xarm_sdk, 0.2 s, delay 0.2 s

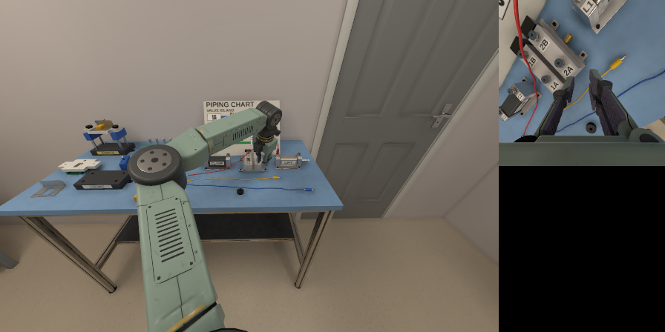R 819 -257 88, 32 -8 -95, -84 -48 -24, 26. Base. Camera 241 -25 487, 79 -24 -57, -29 -96 0
arm.set_servo_cartesian([818.5, -257.2, 87.6, -165.6, -12.6, -63.5])
arm.set_gripper_position(181)
base.move(0.0, 0.0, 0.0)

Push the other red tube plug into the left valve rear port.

arm.set_servo_cartesian([795.1, -133.0, 88.3, -178.8, -0.5, -77.4])
